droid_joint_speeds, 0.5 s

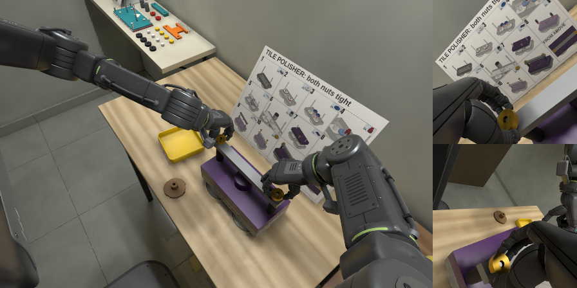R joints 61 25 -86 60 110 -69 -97, 503 -99 174, 1 -1 -100, -48 87 -1, 25, tips 13 21 104, 20 59 105, 5 58 105, -8 34 56, -18 33 50. L joints 39 35 -75 102 9 -72 76, 497 113 171, 3 3 -100, -100 -7 -4, 25, tips 12 -21 105, 20 -58 106, 5 -59 106, -8 -35 47, -19 -36 43. Torso joints 941. Base. Camera 213 -239 724, 38 49 -79, 80 -60 0

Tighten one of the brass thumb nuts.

[0.03, 0.43, -0.31, 0.88, -1.23, 1.14, 2.69, 0.92, 0.006, 0.034, -0.022, -0.002, -0.020, -0.009, -0.001, -0.019, -0.010, 0.000, 0.000, -0.007, 0.001, -0.002, -0.006, 0.72, 0.21, -0.74, -0.28, 1.54, 1.26, -2.09, 0.75, 0.001, -0.002, -0.001, -0.002, 0.001, 0.001, 0.000, 0.000, 0.000, 0.000, 0.000, 0.000, 0.000, 0.000, 0.000, -0.002, 0.000, 0.000, 0.000]
